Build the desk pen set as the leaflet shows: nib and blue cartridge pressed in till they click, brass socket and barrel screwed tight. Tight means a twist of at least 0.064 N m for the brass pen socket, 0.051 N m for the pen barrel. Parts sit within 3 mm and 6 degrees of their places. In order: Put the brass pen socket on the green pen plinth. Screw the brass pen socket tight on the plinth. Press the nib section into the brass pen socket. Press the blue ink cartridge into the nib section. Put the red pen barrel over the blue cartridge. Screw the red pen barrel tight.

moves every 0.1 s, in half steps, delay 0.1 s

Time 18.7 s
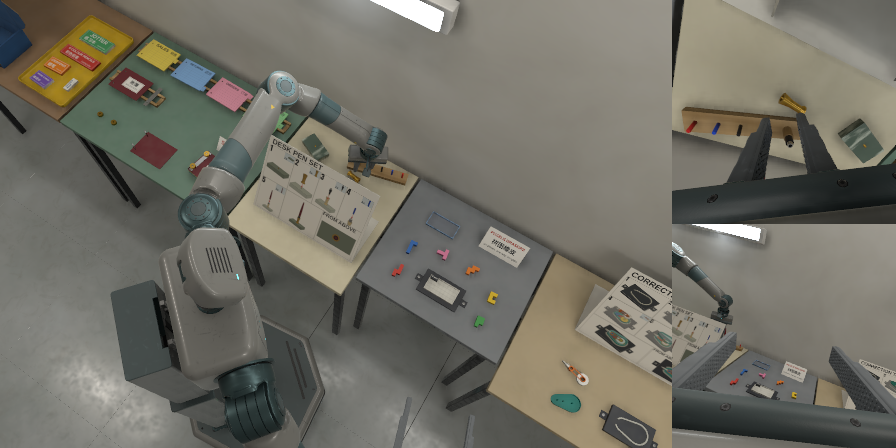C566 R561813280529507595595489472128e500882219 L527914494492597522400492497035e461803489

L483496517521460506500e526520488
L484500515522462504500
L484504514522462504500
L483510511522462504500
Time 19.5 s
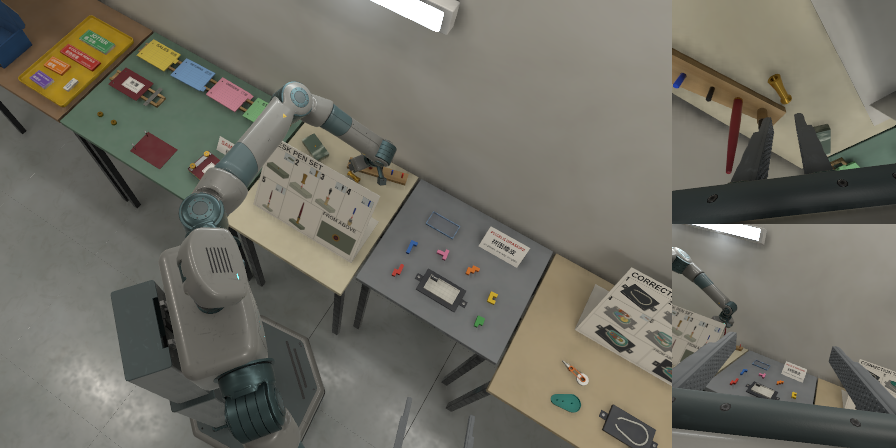C566 R561813280529507595595489472128e500882219 L522916499472588537413494450030e470808484

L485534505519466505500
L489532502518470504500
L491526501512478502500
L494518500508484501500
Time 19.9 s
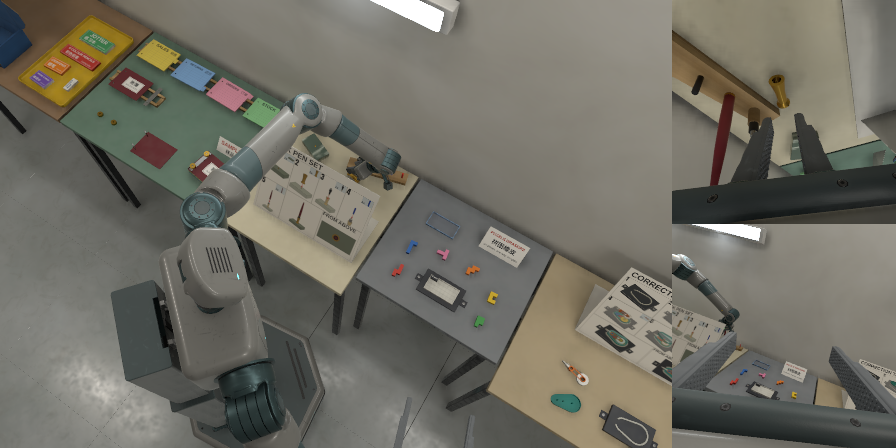C566 R561813280529507595595489472128e500882219 L520922499462583541425498433030e477815479

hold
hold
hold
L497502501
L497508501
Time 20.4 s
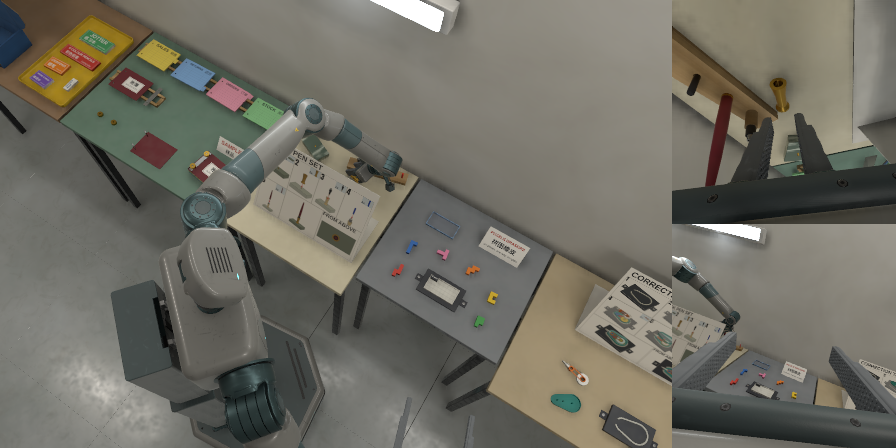C566 R561813280529507595595489472128e500882219 L519924499460582541429500430030e479817478

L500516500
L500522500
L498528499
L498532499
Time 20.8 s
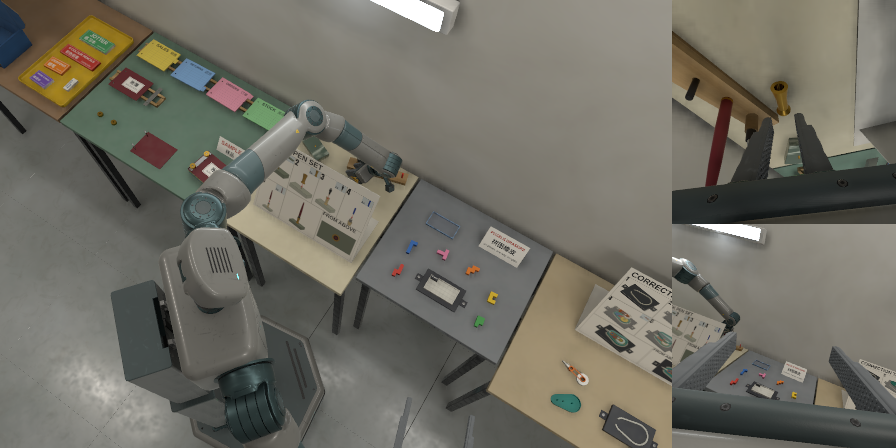C566 R561813280529507595595489472128e500882219 L520927500460582541429500430030e479819477

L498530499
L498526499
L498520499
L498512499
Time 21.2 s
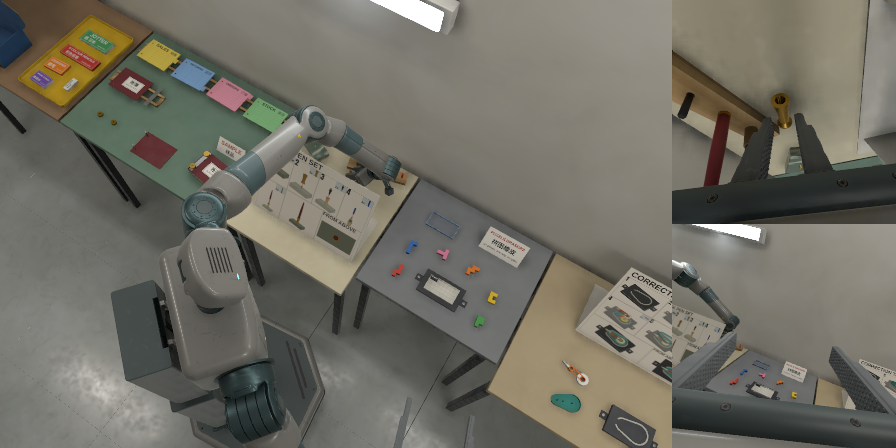C566 R561813280529507595595489472128e500882219 L520932500459582541429500430030e481823475

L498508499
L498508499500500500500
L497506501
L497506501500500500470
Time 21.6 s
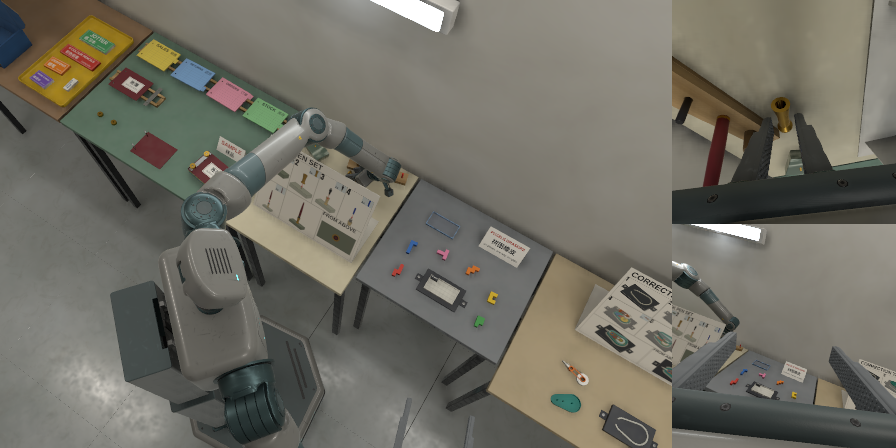C566 R561813280529507595595489472128e500882219 L520933499460582541429500430030e481824474

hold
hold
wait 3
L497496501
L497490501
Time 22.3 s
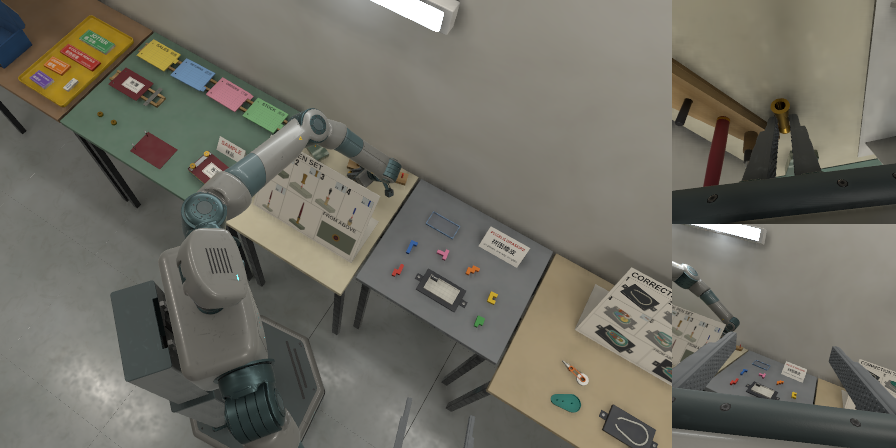C566 R561813280529507595595489472128e500882219 L520934499459581541429500429016e481824474

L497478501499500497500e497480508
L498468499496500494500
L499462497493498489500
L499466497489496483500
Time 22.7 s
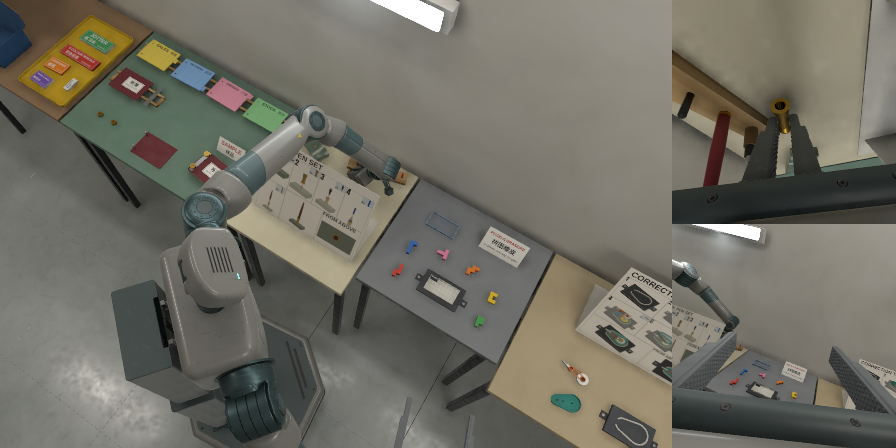C566 R561813280529507595595489472128e500882219 L520932500460582541429501430016e480821476

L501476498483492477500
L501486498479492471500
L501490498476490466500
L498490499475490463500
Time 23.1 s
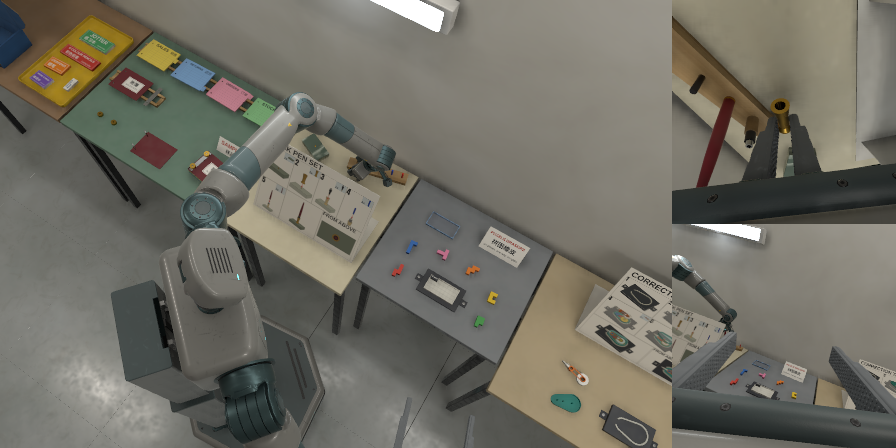C566 R561813280529507595595489472128e501882219 L520927499470590532432503427016e471816482

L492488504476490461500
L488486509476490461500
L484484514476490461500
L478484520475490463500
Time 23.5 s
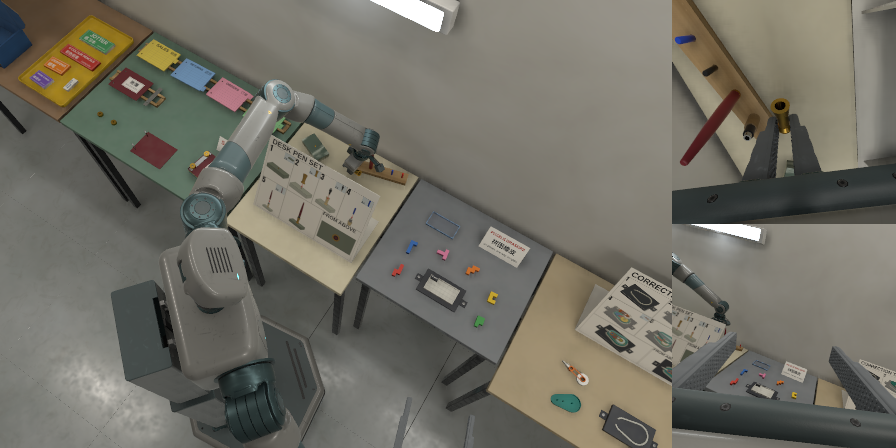C566 R561813280529507595595489472128e501882219 L519925500490598517437507422016e454813490

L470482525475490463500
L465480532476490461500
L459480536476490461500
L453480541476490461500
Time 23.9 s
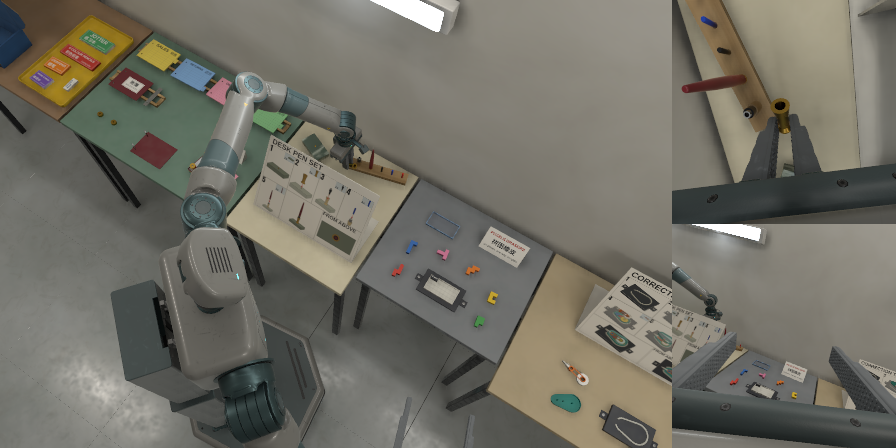C566 R561813280529507595595489472128e501882219 L515923504511599502444508418016e434812495

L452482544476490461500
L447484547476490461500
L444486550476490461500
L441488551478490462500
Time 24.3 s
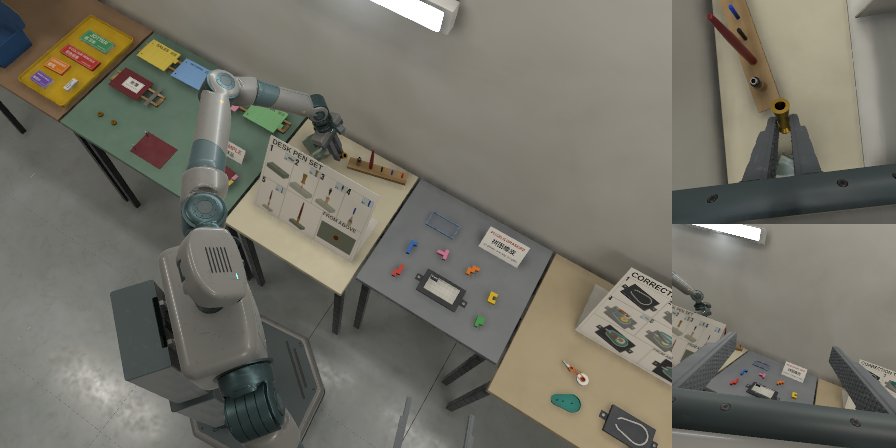C566 R561813280529507595595489472128e501882219 L507920511533594489451507413016e415812496

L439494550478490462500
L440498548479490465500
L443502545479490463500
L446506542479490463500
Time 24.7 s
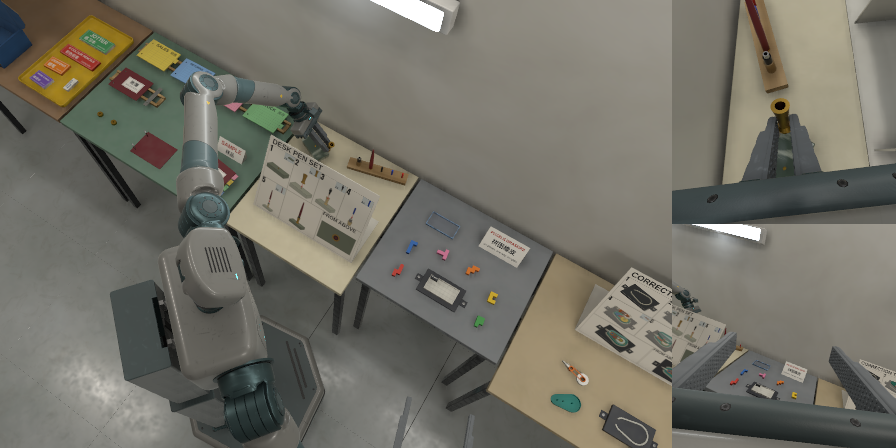C566 R561813280529507595595488472128e501882219 L496919520554582479458505410016e404814495

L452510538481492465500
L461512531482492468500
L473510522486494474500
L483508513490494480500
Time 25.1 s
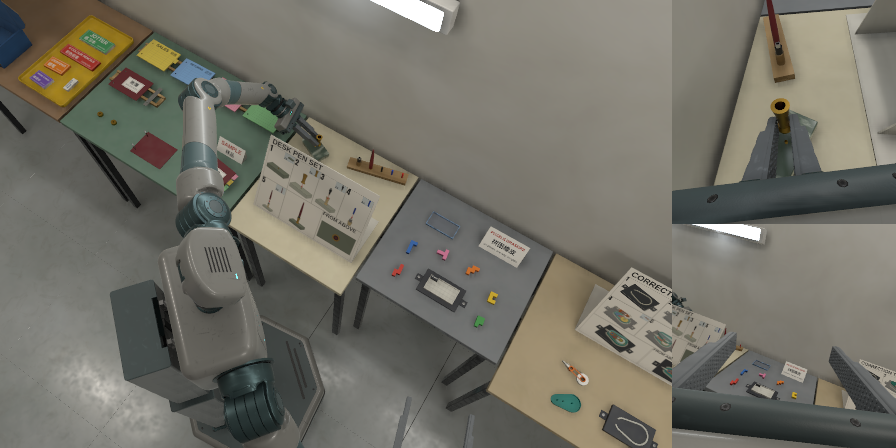C566 R561813280529507595595488472128e501882219 L488921527570566473463501407016e403820494

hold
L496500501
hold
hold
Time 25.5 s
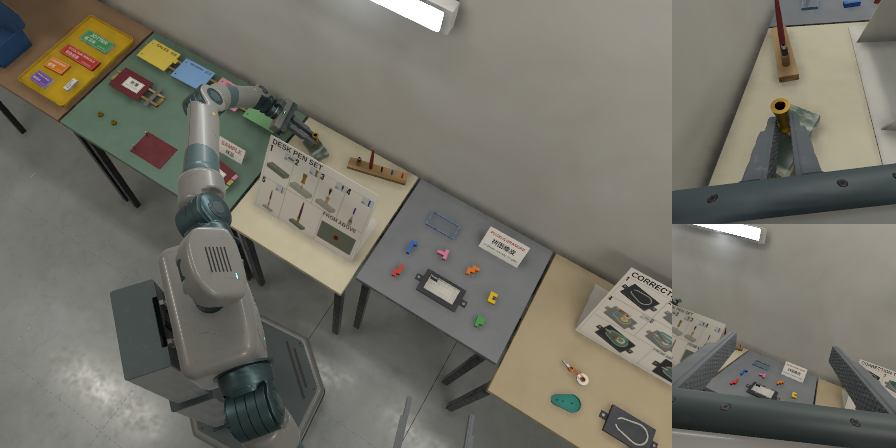C566 R561813280529507595595488472128e501882219 L485923529576559472465501406016e404825493

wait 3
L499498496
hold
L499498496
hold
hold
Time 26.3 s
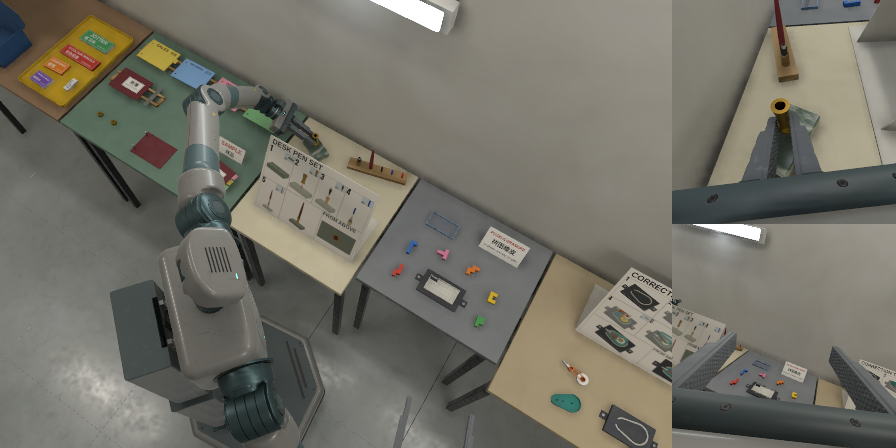C566 R561813280529507595595489472128e501882219 L486923529576559472465501406016e404825493

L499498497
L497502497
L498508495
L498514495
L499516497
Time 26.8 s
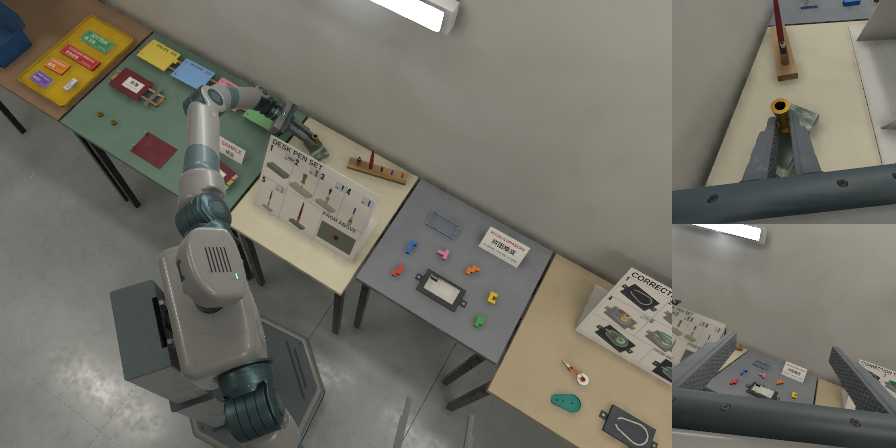C566 R561813280529507595595489472128e501882219 L485924528576559472465501406016e404826493

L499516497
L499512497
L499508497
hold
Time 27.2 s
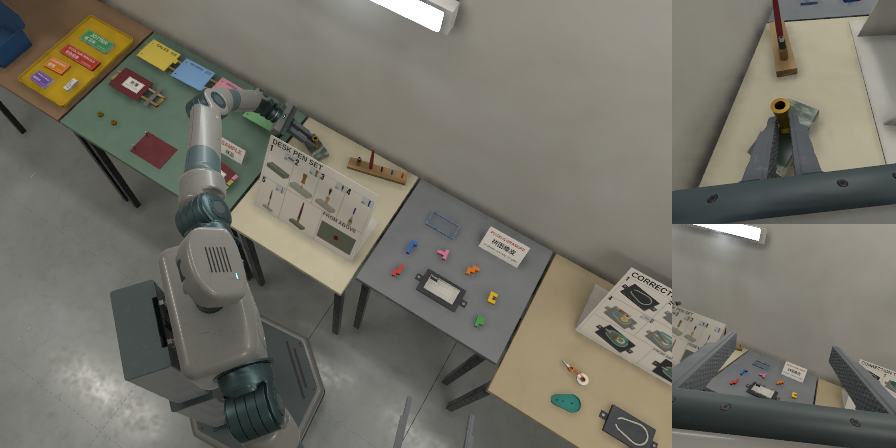C566 R561813280529507595595489472128e501882219 L485927528576559472465500406016e406828493

hold
hold
L499498497500500500520
L499496497
L499494497501500503500
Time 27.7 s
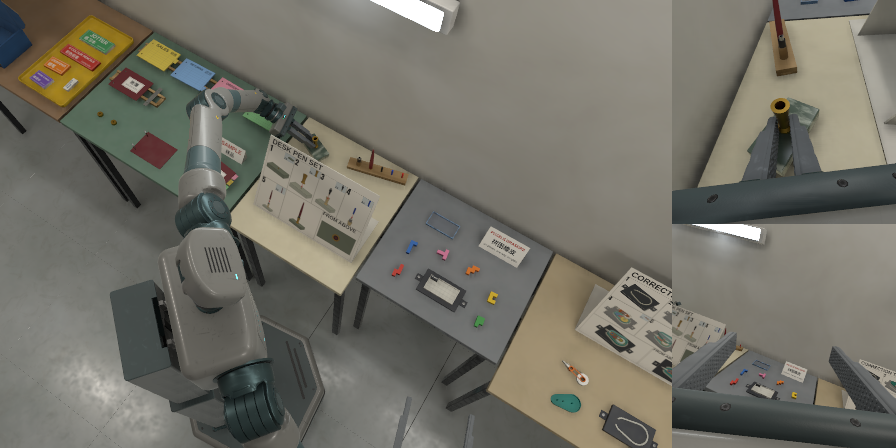C566 R561813280529507595595488472128e501882219 L485928528576559472465500406025e406829492

L498492499504500508500
L499492497506500519500
L499492497509500527500
L499488497513500534500
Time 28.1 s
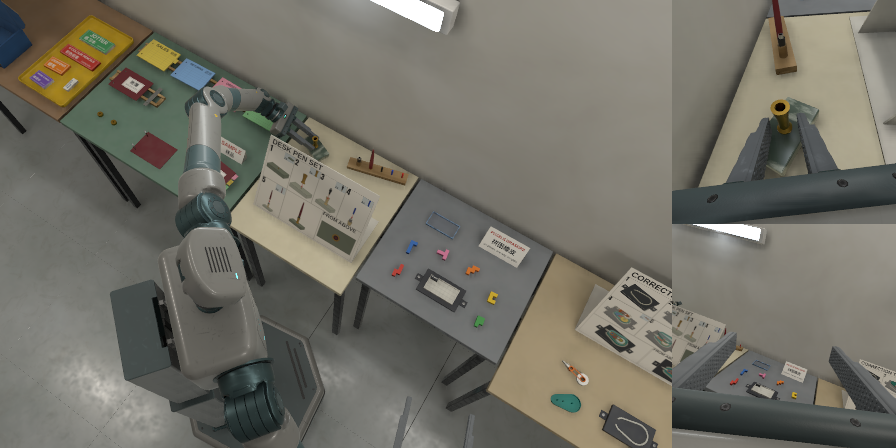C566 R561813280529507595595488472128e501882219 L485927528573562473465500406036e405826493

L499488497514500537500
L498486499515500540500
L498486499515500540500
L500486500515500540500
